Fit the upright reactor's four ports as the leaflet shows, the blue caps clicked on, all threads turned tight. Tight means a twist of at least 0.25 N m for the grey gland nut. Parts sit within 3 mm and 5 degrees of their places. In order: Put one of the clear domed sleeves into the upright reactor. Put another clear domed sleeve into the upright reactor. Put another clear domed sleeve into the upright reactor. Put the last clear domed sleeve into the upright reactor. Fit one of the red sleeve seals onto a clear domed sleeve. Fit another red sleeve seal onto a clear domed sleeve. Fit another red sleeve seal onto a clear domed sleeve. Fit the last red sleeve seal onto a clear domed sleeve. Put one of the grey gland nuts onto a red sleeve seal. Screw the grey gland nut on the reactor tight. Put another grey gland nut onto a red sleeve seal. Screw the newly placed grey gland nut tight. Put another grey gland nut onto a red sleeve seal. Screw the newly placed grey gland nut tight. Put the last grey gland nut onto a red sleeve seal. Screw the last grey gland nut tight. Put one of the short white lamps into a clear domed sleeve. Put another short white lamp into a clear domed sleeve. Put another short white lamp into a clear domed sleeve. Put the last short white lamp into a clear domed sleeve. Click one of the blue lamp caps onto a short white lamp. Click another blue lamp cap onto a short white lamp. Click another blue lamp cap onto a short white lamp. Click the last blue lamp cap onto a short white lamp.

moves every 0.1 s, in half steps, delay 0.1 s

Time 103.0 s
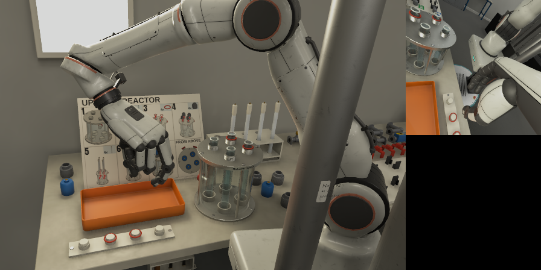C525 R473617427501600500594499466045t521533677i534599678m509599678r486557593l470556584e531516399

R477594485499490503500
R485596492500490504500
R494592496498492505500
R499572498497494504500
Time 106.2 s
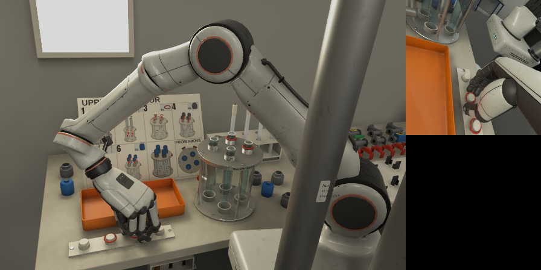C525 R468657424500600500597500475028t521541677i534590678m509590678r486557593l470556584e514531401

R502500499t500505499i500497499m500498499r500500496l501500496
Rr500500496l500500496
Rr500501496l500501497
Rl500501498
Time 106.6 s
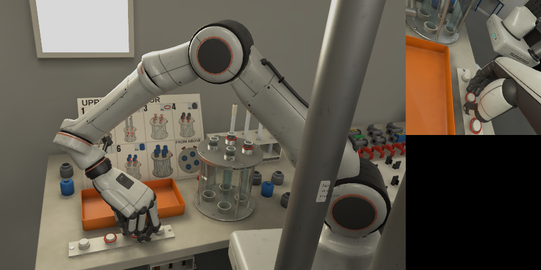C525 R468657424500600500597500475026t521542677i534589678m509590677r486557589l470556580e514531401

hold
R502496499
R502480499
R502460499
R505436502
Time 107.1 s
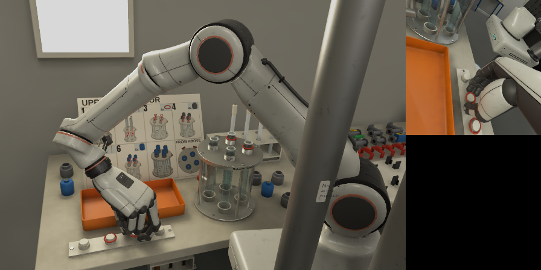C525 R468655424500600500597500475026t521542677i534589678m509590677r486558587l470557579e514531401

R514422506t501503499m500498500r499501499
R533420517l500500499
R554426527
R568432533t500501500
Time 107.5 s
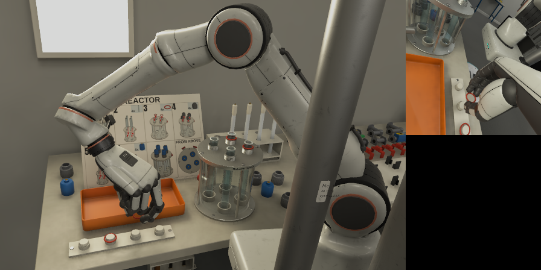C525 R473638426499600500597501476022t522545676i534588677m509588678r486559586l469557578e526520399

R573438535l501500500
R574438537
R573438535
R573438535
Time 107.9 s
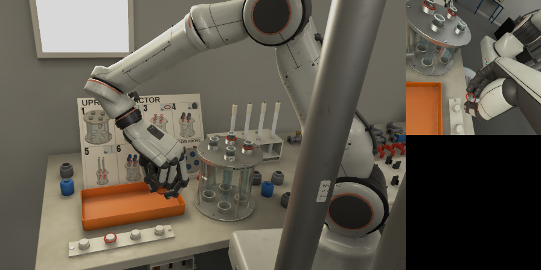C525 R486626433499600499597501476022t522545676i534588677m509588678r486559586l469557578e537513399

R573440535
R574440537t499500500r500500501l501500501
R577438538r500499502
R576438536l501499502
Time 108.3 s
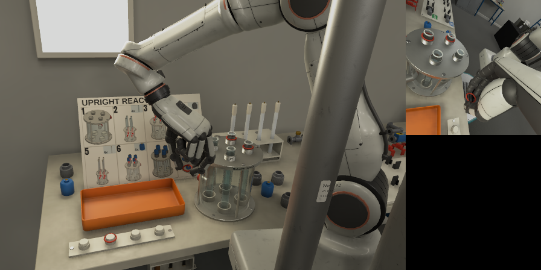C525 R504610442498600499597502476022t521545676i534588677m509588678r486559587l470557578e554505395

R573440535r500499502
R573440535l500500502
R571446534r500500502
R562468530
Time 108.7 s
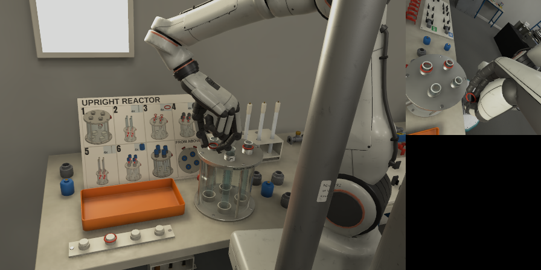C525 R518599449498600499597502476022t521544676i534588677m509588678r486558589l470556580e563502392

R550496524l501500501
R532520515m500501500r500500501
R515532508t500499500
R505522502
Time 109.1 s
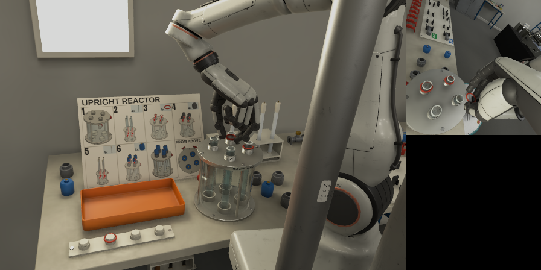C525 R528597454499600499597501476022t521544676i534588677m509588678r486558590l470556582e567501390

Rt501501500m500499500
R502498499t501503499r500500499l500500499
Ri500499500r500500497l500500498
R503500501m500498499r500501497l500500497
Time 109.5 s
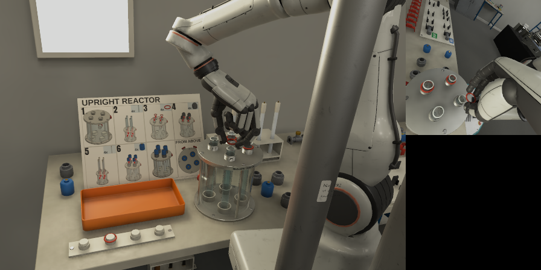C525 R529600454500600500597500475022t521545676i534588677m509589678r486558590l470556581e567502391

R504508507i499498500r500501497l501501498
R504516513t500501500l501501498
R504520513m500499500
R504520512t499501500i500499500r500500499
